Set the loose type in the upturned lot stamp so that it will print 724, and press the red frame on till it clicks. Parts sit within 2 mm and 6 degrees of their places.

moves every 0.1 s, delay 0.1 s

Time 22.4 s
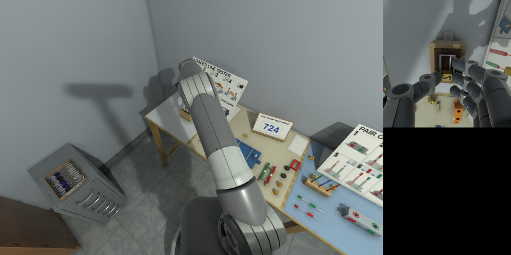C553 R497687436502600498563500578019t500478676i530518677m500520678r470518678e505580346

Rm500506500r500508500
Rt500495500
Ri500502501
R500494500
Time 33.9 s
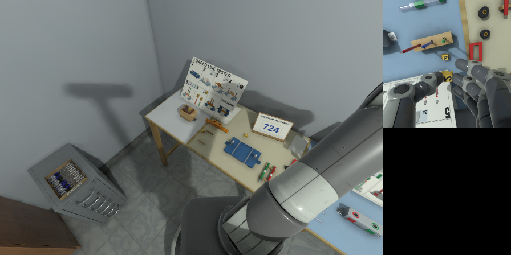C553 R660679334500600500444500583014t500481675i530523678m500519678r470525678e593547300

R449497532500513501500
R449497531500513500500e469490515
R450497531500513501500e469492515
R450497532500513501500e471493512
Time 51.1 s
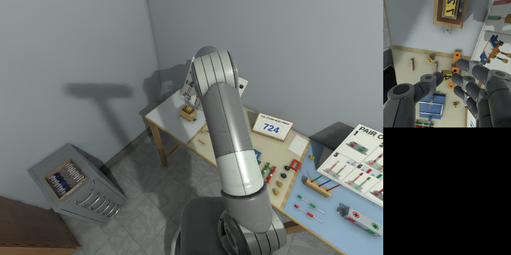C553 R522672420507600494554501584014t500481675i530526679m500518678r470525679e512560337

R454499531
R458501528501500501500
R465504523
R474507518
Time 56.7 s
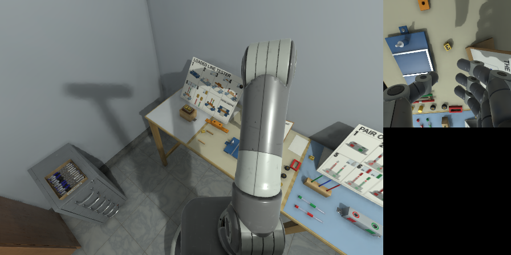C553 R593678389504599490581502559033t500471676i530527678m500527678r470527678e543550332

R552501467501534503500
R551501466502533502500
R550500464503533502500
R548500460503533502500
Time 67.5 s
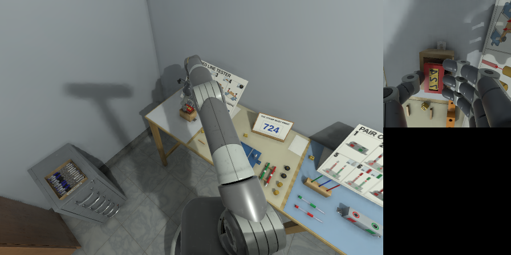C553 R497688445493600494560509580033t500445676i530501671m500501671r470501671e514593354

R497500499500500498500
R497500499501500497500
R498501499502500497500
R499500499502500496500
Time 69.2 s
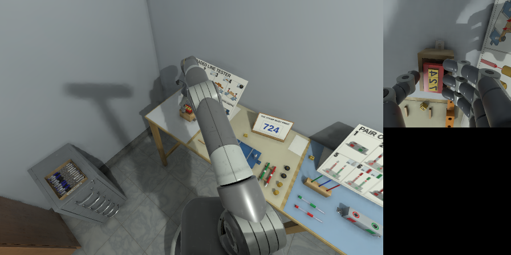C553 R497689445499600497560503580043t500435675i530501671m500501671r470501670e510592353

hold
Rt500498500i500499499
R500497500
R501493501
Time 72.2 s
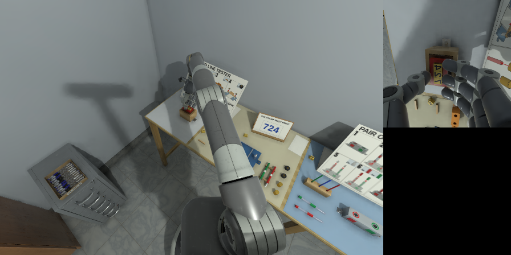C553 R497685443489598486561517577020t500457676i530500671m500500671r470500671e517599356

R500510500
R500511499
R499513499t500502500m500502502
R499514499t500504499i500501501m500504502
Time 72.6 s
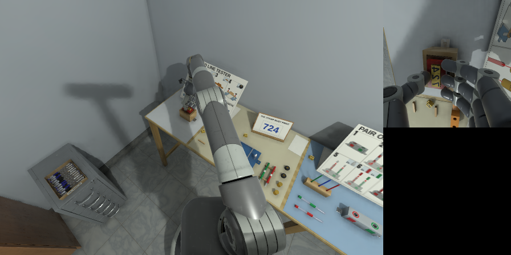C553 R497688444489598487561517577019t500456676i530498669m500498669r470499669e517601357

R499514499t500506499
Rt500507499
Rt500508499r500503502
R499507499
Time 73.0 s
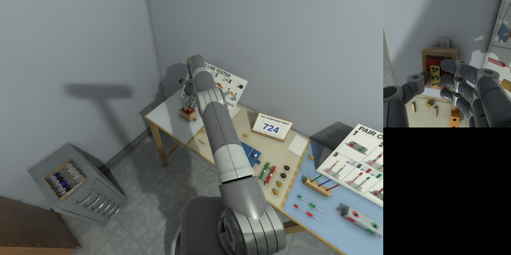C553 R497689444488598486561518577018t500456676i530498669m500498669r470498668e517602358

R499499499
R499493499t500500501m500501501r500501501
R500489500t500497501r500500501
R500490500m500499501
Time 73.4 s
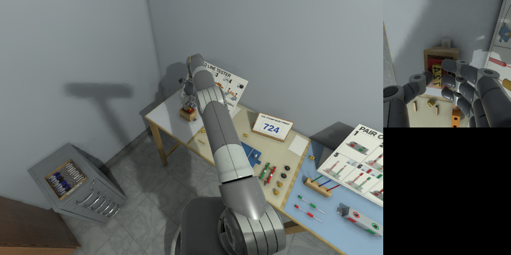C553 R497688443489598486561518577017t500460675i530499670m500500670r470500670e517600356

Rt500498500m500499500
hold
hold
hold
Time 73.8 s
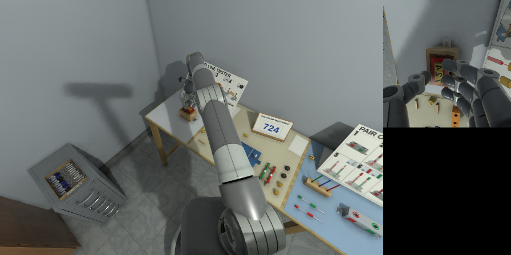C553 R497685443489598486561518577019t500457676i530499670m500500671r470500671e517599356

hold
R500505500
R500509500
R500512500
R500512500
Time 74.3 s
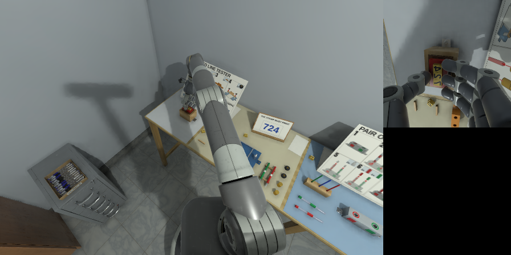C553 R497687443489598486561518577019t500457676i530499670m500500670r470500671e517600356

R500512500m500501501r500501501
R500516499t500502500m500502502r500503502
R499517499t500504499m500503502
R499519499t500505499m500505503r500505503
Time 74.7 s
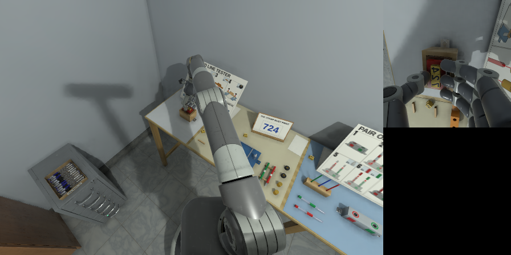C553 R497689444489598487561517577018t500456676i530497669m500497669r470497668e517602357

hold
R499517498t500504500i500502502m500505503r500505503
R499508498
R499499498
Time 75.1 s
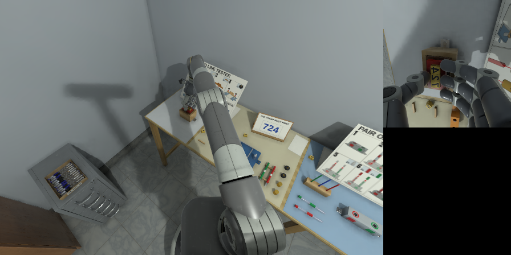C553 R497689444488598486561518577018t500456675i530497668m500498668r470498668e517603358

R499493499m500501501r500501501
R500489500m500501501r500500501
R500490500m500500501r500500501
Rr500500501
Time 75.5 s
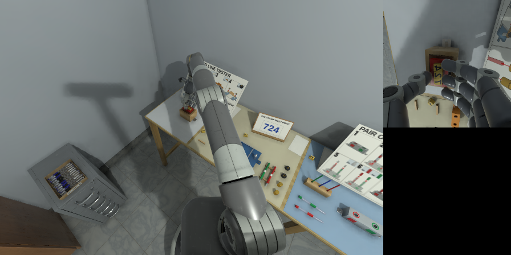C553 R497685443489598486561518577018t500459676i530499670m500500670r470500670e517599356

hold
hold
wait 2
R500492500t500504500i500530508m500529507r500529507
R500481500t500495500i500539508m500537507r500538507
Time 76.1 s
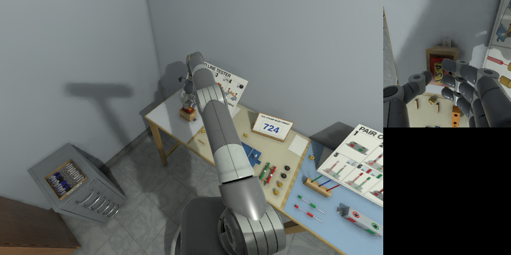C553 R497685443489598486561518577018t500459676i530499670m500500671r470500671e517599356

R501469500t500493500m500532505
R500462500i500524501m500524501r500524501
R500460500i500514500
R500462500m500508500
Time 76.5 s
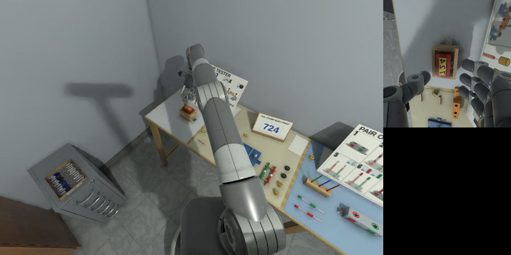C553 R497673443489599487562517577060t500455676i530537678m500538678r470538678e517594355

R500469499
R500477499t500499500
R500488500
R500497500
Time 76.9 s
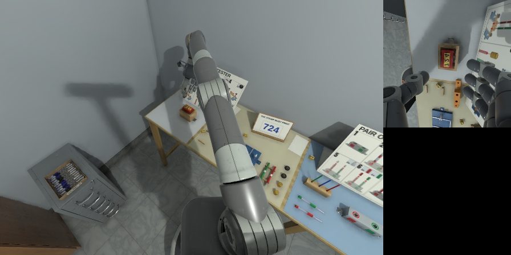C553 R497658443489599487562517577069t500453676i530545678m500545678r470545678e518591354

hold
R500500499
hold
hold
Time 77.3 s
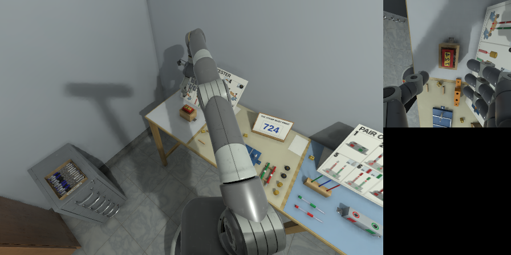C553 R497658443489598486562517577069t500453676i530545678m500545678r470545678e518592355

hold
hold
hold
hold
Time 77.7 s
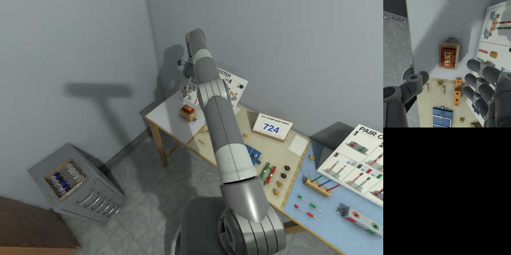C553 R497658443489598486561518577069t500453676i530545678m500545678r470545678e518592355

hold
hold
hold
hold
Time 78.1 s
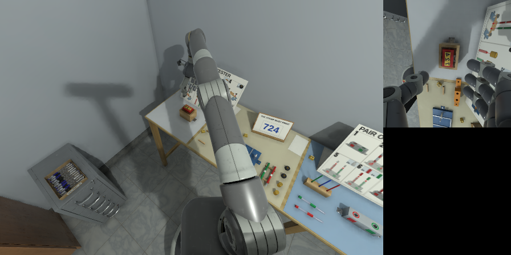C553 R497658443489598486561518577069t500453676i530545678m500545678r470545678e518592355

done
